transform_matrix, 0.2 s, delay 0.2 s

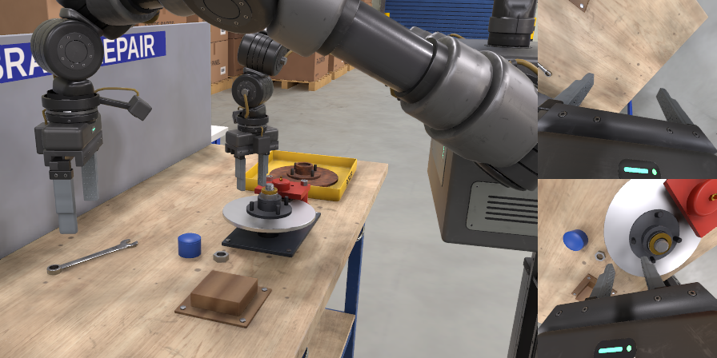R 503 -193 154, 0 0 -100, -65 -76 1, 46. L 619 313 271, 0 0 -100, -27 96 0, 110. Base. Camera 234 946 544, 19 -93 -31, -98 -21 3
right matrix: 0.759 -0.651 -0.003 0.503 -0.651 -0.759 -0.004 -0.193 0.001 0.005 -1.000 0.154; gripper: 0.046
left matrix: -0.962 -0.273 -0.002 0.619 -0.273 0.962 0.000 0.313 0.002 0.000 -1.000 0.271; gripper: 0.110
base: 0.000 0.000 0.000

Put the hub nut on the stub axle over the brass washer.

right matrix: 0.749 -0.662 0.000 0.541 -0.662 -0.749 -0.001 -0.122 0.001 0.001 -1.000 0.099
left matrix: -0.962 -0.273 -0.003 0.620 -0.273 0.962 0.001 0.312 0.002 0.001 -1.000 0.271
